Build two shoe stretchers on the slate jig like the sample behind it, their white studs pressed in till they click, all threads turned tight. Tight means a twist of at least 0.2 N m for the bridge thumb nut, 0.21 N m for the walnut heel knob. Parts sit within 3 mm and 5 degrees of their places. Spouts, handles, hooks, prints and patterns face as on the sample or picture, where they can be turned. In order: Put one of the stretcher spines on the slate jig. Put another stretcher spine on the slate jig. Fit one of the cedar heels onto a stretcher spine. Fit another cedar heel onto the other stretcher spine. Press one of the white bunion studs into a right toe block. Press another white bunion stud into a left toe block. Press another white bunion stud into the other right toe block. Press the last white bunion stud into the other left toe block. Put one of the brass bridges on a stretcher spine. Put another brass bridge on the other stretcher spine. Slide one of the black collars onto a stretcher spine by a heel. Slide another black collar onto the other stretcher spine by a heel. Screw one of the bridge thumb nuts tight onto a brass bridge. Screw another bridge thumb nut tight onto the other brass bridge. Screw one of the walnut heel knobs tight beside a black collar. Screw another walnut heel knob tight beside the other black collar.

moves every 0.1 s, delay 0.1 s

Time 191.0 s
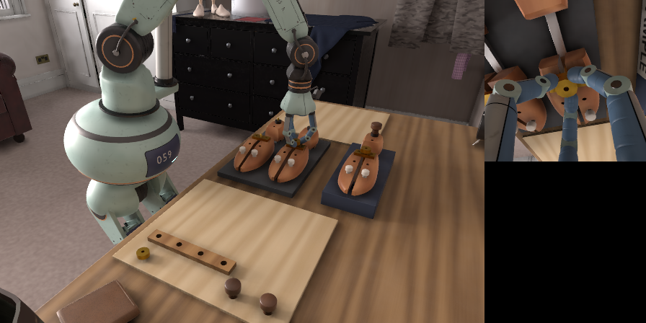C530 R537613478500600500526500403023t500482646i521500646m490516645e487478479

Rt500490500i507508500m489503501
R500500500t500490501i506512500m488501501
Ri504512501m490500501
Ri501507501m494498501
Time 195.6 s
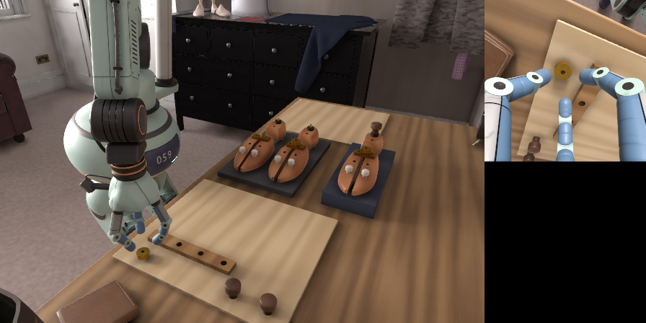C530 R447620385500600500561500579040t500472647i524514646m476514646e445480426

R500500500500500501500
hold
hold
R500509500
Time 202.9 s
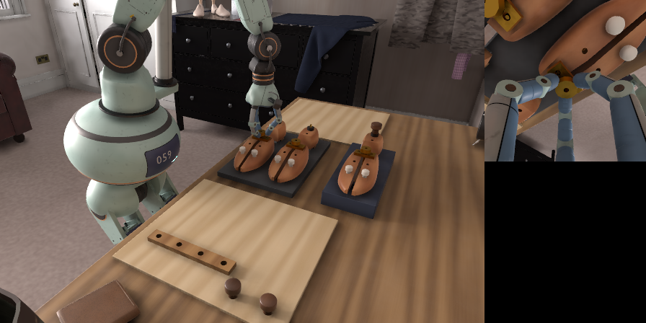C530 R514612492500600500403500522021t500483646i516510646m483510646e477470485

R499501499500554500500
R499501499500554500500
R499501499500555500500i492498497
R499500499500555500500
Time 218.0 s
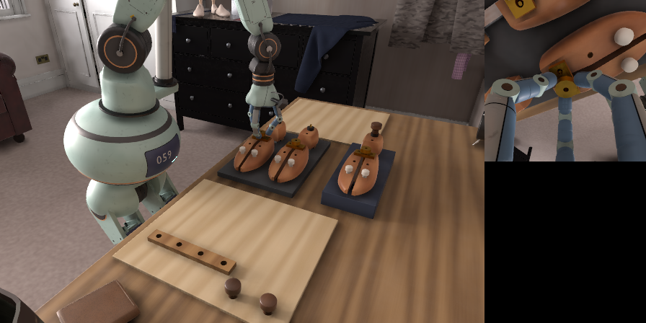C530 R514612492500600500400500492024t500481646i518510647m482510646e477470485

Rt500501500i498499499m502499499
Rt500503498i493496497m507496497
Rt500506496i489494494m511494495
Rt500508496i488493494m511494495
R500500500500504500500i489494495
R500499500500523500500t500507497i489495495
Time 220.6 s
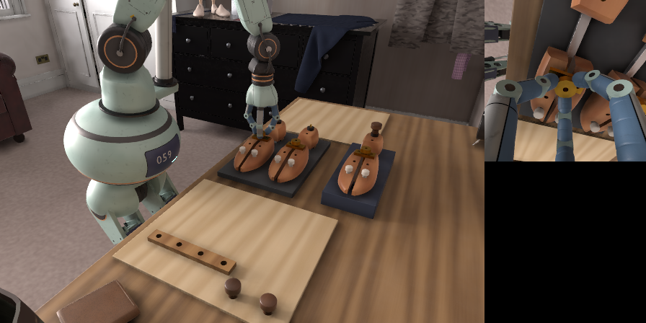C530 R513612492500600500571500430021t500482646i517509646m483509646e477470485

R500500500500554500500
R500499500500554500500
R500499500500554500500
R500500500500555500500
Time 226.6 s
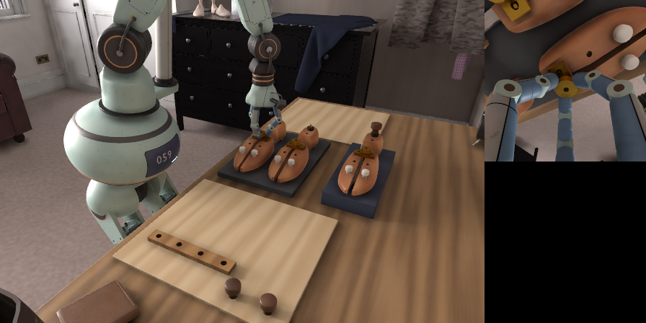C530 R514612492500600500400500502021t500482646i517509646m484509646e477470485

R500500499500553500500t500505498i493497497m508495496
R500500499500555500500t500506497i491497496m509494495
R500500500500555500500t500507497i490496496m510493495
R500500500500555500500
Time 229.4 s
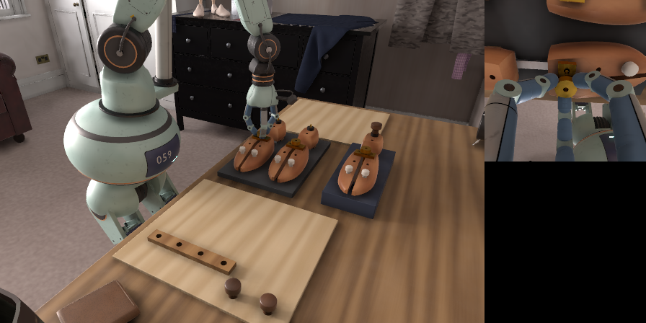C530 R514613492500600500414500449021t500482646i516509646m483509646e477470485

Rt500506498i492498497m509495496
R500500500t500505498i493499497m507496496
Rt500503499i495499498m506497498
R500500500500498500500t500501499i498499499m502499499
R500500500500493500500t500499500i501500500m499500500
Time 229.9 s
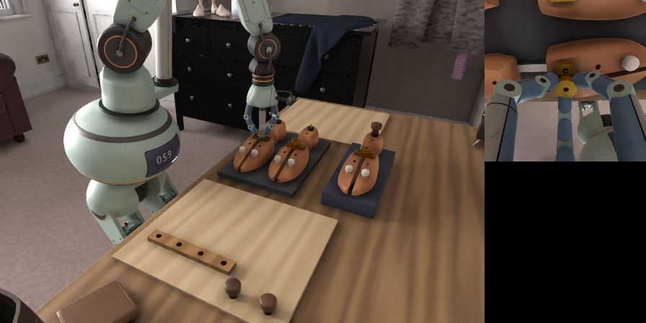C530 R514612492500600500412500452022t500482646i516510646m483509647e477470485

R500500500500475500500t500497500i503501500m498501500
R500500500500456500500t500495500i504502500m496503500
R500500500500447500500t500495500i505503500m496504500
R499500500500446500500t500496500
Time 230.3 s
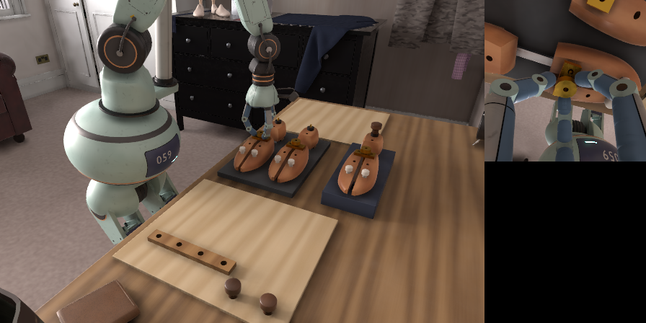C530 R514612492500600500444500417030t500477646i520511646m480511647e477470485

R499500500500446500500i502501500
R500500500500446500500
R500500500500446500500
R499500500500446500500
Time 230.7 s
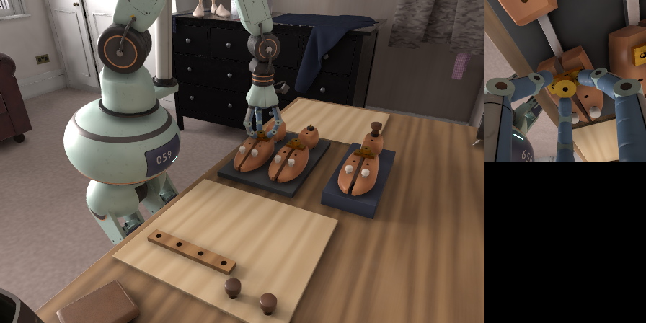C530 R514612492500600500523500403036t500475646i522513646m477513647e477470485

R499500500500445500500
R500500500500446500500
R500500500500446500500
R500500499500446500500
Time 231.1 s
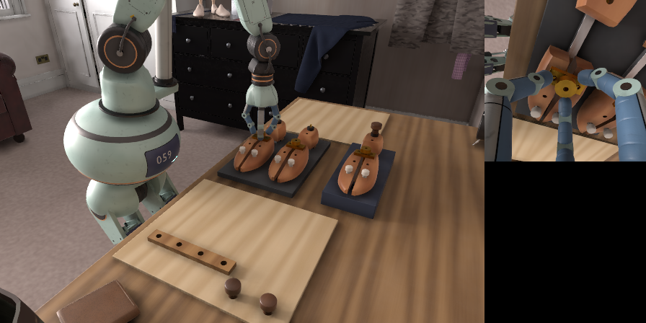C530 R513612492500600500587500451036t500475646i522513646m477513647e477470485

R500500499500445500500
R500500500500446500500
R500500500500446500500
R500500499500446500500
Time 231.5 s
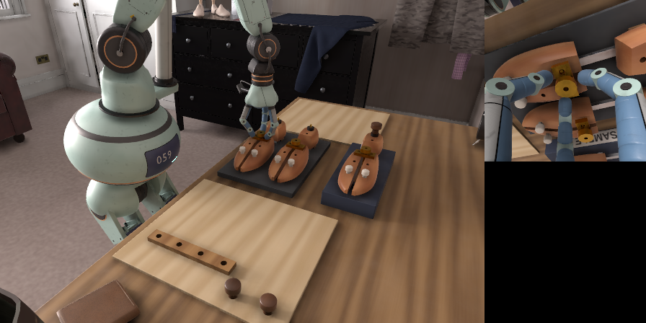C530 R513612492500600500595500532036t500475646i522513646m477513647e477470485

R500500499500446500500
R501500500500445500500
R501500500500446500500
R500500500500446500500
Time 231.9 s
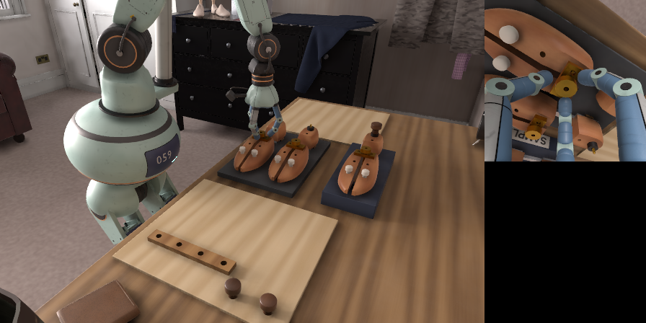C530 R514612492500600500540500591036t500475646i522513646m477513647e477470485

R500500500499446500500
R501500500499446500500
R501500500500446500500
R500500500500446500500
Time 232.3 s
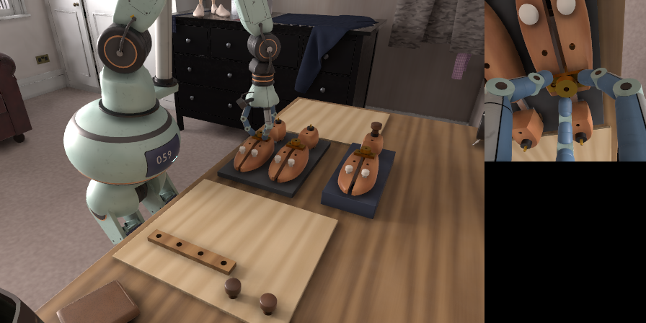C530 R514612492500600500460500592036t500475646i522513646m477513647e477470485

R500500500500446500500
R500500501500446500500
R500500501500447500500
R500500500500450500500
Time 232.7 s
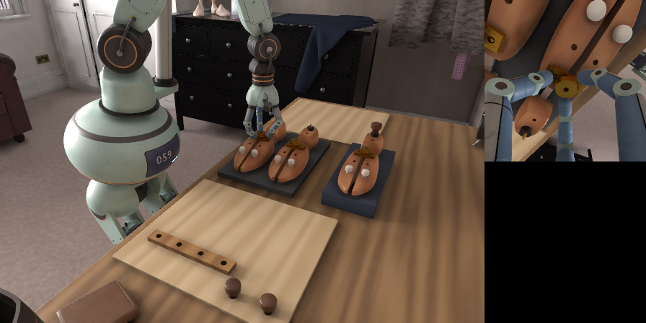C530 R514612492500600500405500532036t500475646i522513646m477513647e477470485

R500500500500469500500
hold
hold
R500500500500500500500
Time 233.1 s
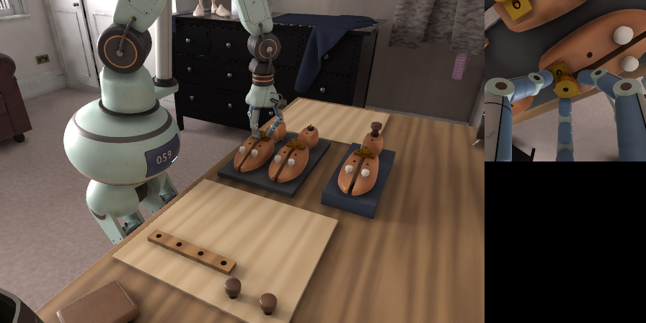C530 R514612492500600500400500495036t500475646i522513646m477513647e477470485

hold
Rt500505501i495497500m505497500
Rt500509501i491495500
Rt500505500i496498500m505497500
Rt500505500i495498500m505497500
Rt500502499i498499499m502499499
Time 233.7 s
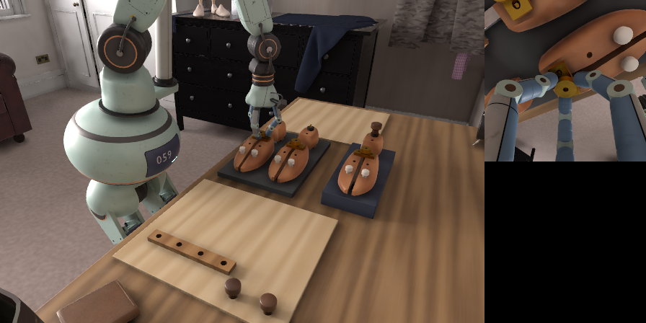C530 R514612492500600500400500495024t500481647i518510647m482510647e477470485

Rt500508496i490494495m509495495
Rt500514493i482489490m517490490
Rt500518491i477487486m522487487
R500499500500504500500
R500499500500521500500
R500499500500540500500i478487486
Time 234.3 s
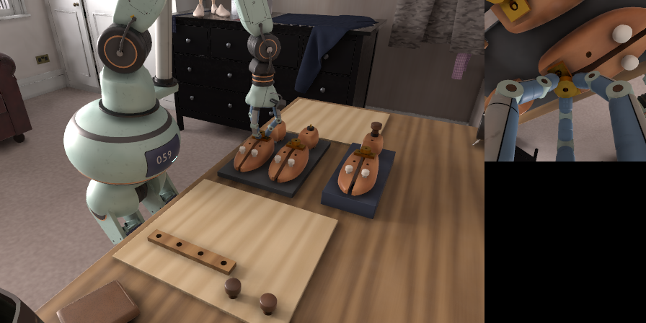C530 R514613492500600500400500502020t500483646i516509646m484510646e477470485

R500499500500549500500t500518491m521486487
R500499500500551500500t500519490i476486484m522486485
R500499500500551500500i475485484m522485485
R500499499500550500500
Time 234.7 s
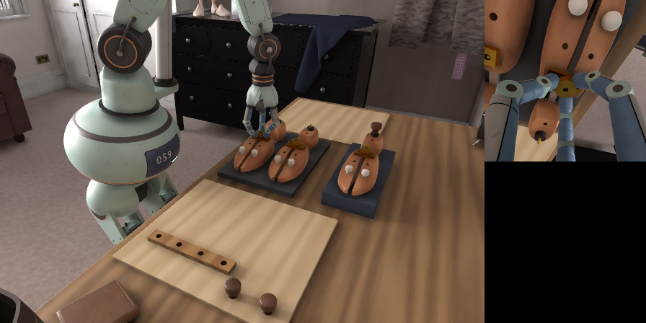C530 R514613492500600500427500568020t500483646i516509646m484510646e477470485

R500499499500551500500
R500499500500550500500
R500499500500550500500
R500499500500550500500
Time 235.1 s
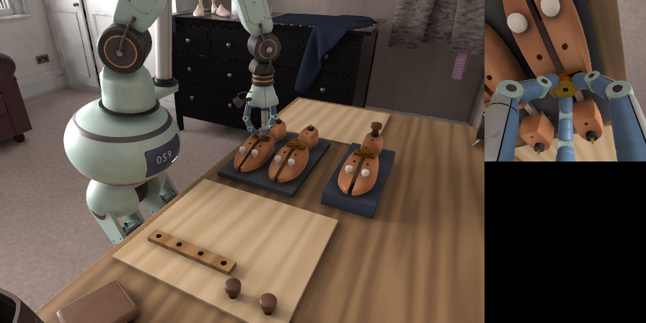C530 R514613492500600500495500600020t500483646i515509646m484510646e477470485

R500499500500550500500
R500499500500551500500
R500499500500551500500
R500499500500550500500
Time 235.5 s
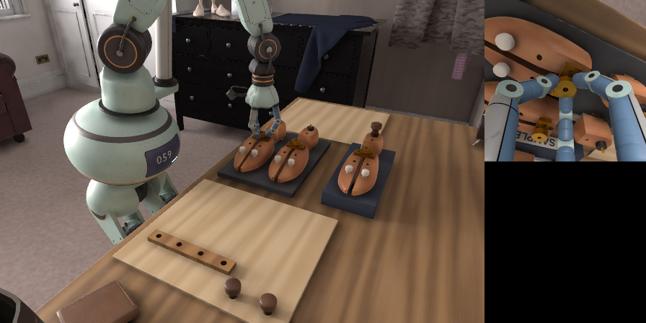C530 R513613492500600500566500575020t500483646i516509646m484510646e477470485

R500499500500551500500
R500499500500551500500
R500499500500551500500t500520489m520483485
R499499500500551500500
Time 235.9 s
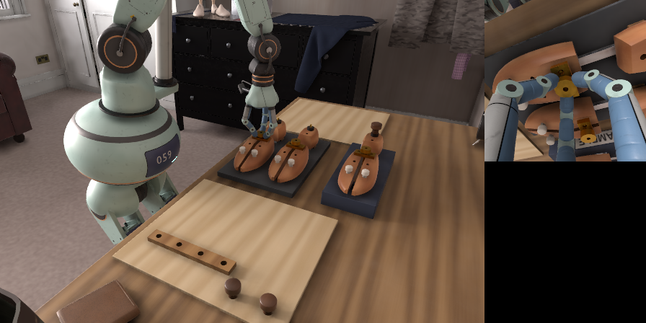C530 R513613492499600500598500518020t500483646i516508646m485511646e478470485

R499499499499551500500i473488483m519482486
R500499499499551500500
R500500500500551499500i470492482m517486488
R500500501500548499500
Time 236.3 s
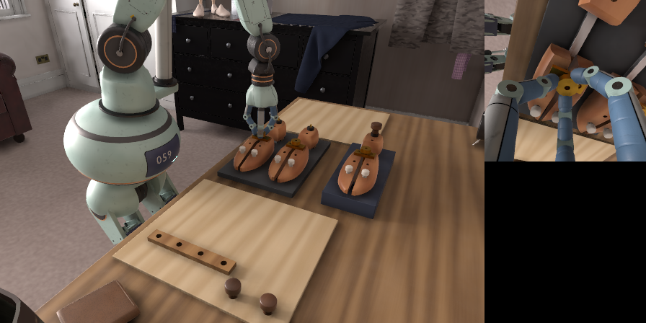C530 R513613492500600500577500436019t500484646i520504647m487508645e477470485

R500500501500533500500i468495482m516486489
R500500500500517500500
Rt501517491i466497482m516482488
R500500499500502500500t501517491i467499483m517480487
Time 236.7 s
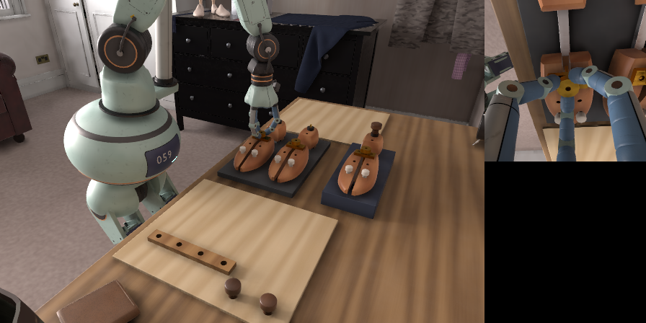C530 R513613492500600500545500411019t500485645i520502646m487511645e477470485

Rt501517490i467500483
Rt501517490i467501483m516479486
Rt501513493i473498487m515487490
R499500499500498500500t500505498i491499497m505494497
R499500499500493500500t500499500i501500500m499500500
R500500499500475500500t500497500i503502500m497501500
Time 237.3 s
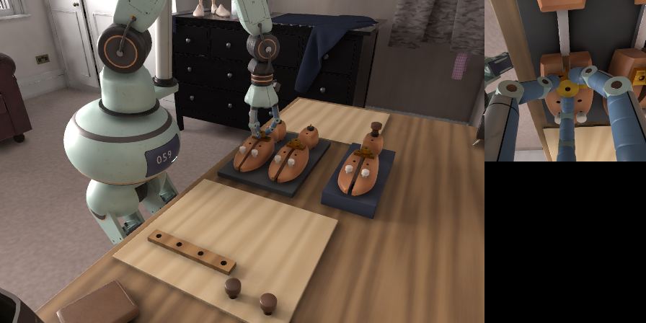C530 R513613492500600500546500411020t500484646i520502646m486512646e477470485

R501500499500456500500t500496500i504503500m496503500
R501500499500448500500t500488500i508509500m489505501
R501500500500450500500t500487500i505510501m491503501
R500500500500468500500t500492500i502508500
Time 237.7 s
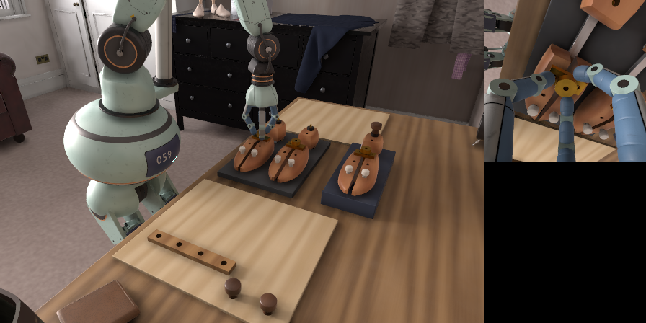C530 R513613492500600500590500457037t500474646i526508646m478515646e477470485

R500500500t500498500i500505500m498500500
hold
hold
Rt500505500i495498500m505497500
Rt500511500i490495500m510494500
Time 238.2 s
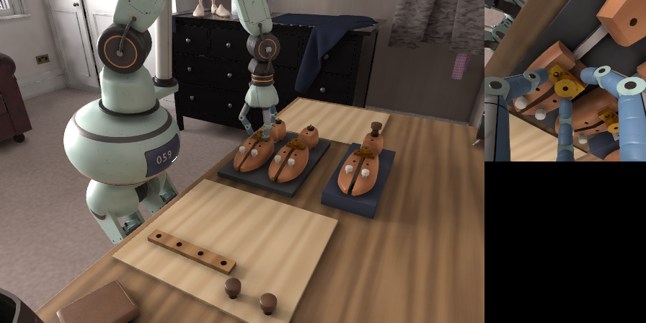C530 R513613492500600500597500474044t500469646i526514646m475515647e477470485

Rt500511500i490495500m510494500
Rt500505501i496498500m501499500
Rt500505499i492496497m507495497
Rt500510495i485491492m515491492
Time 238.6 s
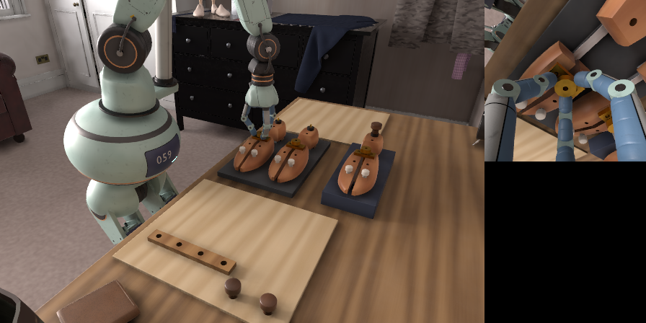C530 R513613492500600500596500474025t500480647i518510647m482511647e477470485

R500500500500502500500
R499500500500514500500t500510495i485491492m515491492
R499499500500526500500t500511494i484491491m516491491
R499499500500526500500m514490491
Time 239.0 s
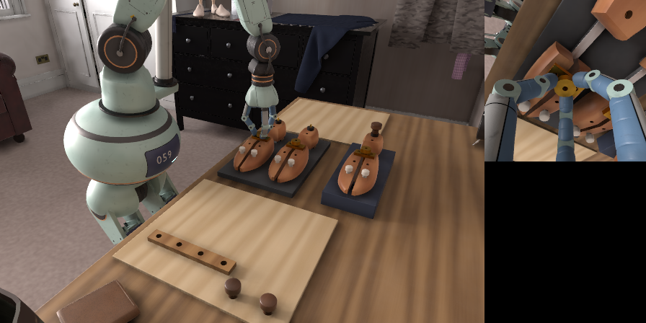C530 R513613492500600500592500460021t500482646i517508646m486510646e477470485

R500500500500522500500t500512494i481493490m514487491
R500499500500519500500t500514493i477493488m514484489
R500499500500518500500t500516492i474493486m515481487
R500499500500518500500i473494485m516479487
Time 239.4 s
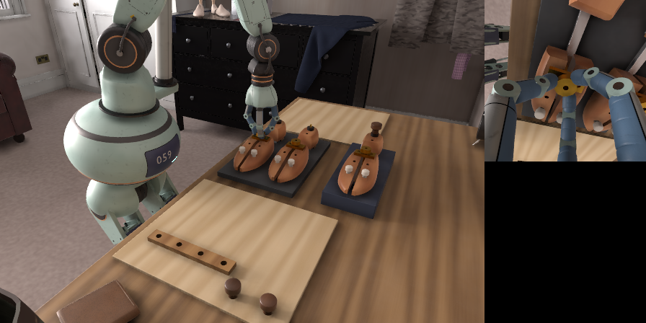C530 R513613492500600500573500432021t500482645i519505646m489513645e477470485

R500499501500519500500i472495485m515479487
R500500501500519500500i471496485
R500500500500517500500
R499499499500511500500i472499486m518482486
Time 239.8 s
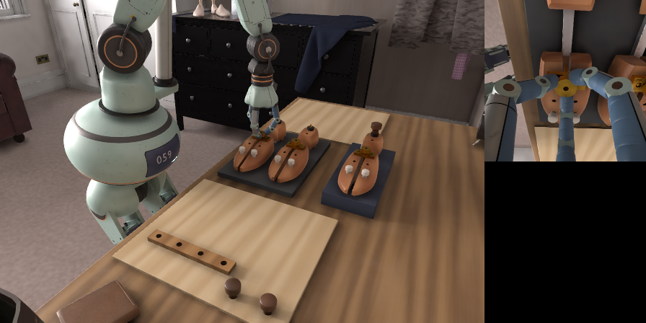C530 R513613492500600500552500415019t500483645i518503645m487510645e477470485

hold
Rt501516492i471501486m517479486
hold
Rt501512494i477498489m515487490
R499500499t500504498i492500497m505494497
Rt500499500i501501500m499500500
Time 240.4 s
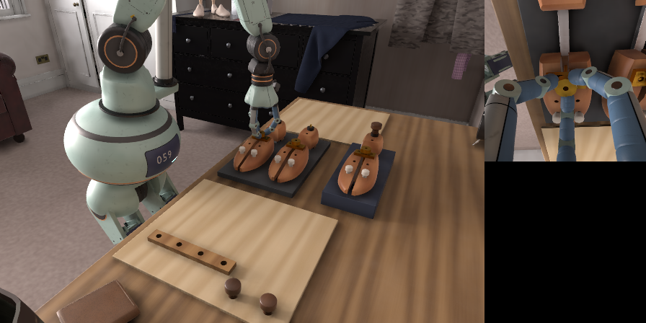C530 R513613492500600500547500412020t500482645i518502645m487511645e477470485

Rt500497500i502502500m497501500
Rt500495500i503503500m495502500
Rt500490500i507508500m489504500
Rt500492501i508510501m490503501
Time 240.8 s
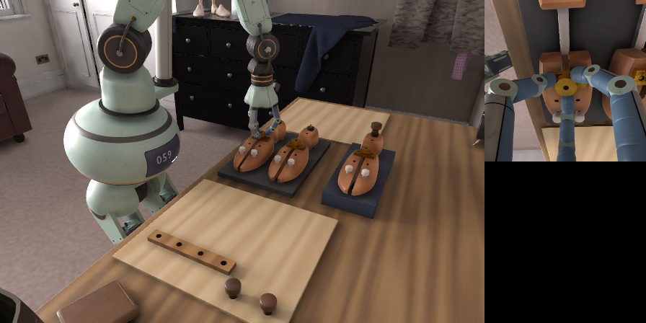C530 R513613492500600500546500411028t500478645i522504645m484513645e477470485

Ri503509501m493501501
R500498500500499500500
R500490499500495500500
R500482496500491500500i499501500
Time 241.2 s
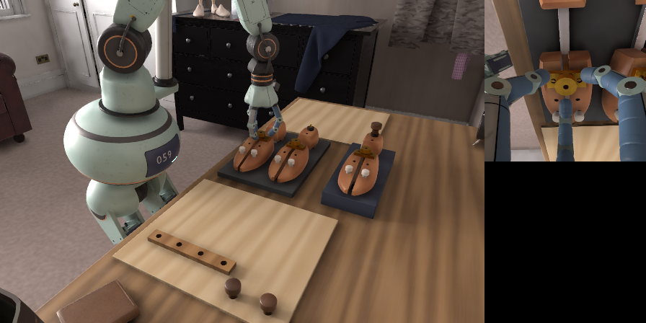C530 R513612492500600500548500412043t500471646i527514646m475515646e477470485

R499483483500487500500
R499489469500484500500
R500496462500483500500
R500501459500483500500
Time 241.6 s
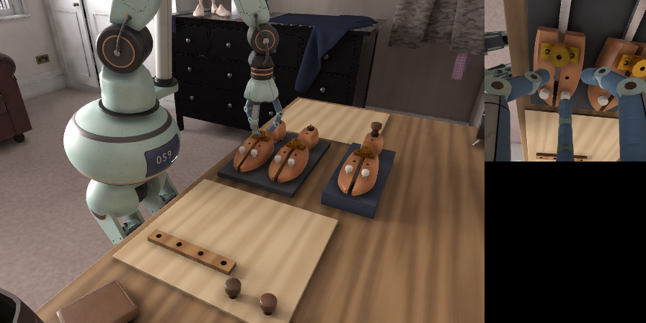C530 R513606482500600500565500424043t500471646i526515646m475515646e471466481

R500503457500483500500
R500503458499483500500
R499503458499483500500
R499503459499483501500
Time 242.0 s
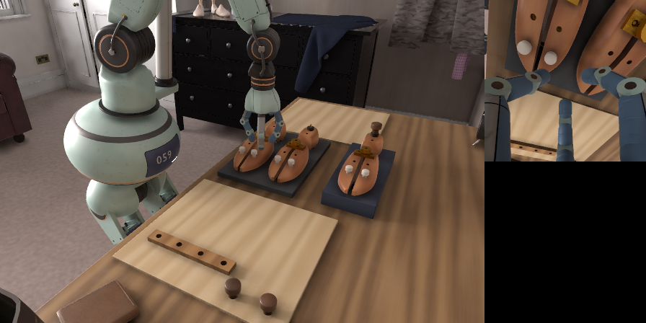C530 R512607463500600500582500443043t500471646i526515646m475515646e470467473

R500503458499482500500
R500504458500482500500
R500503458500483500500
R499503459499483500500
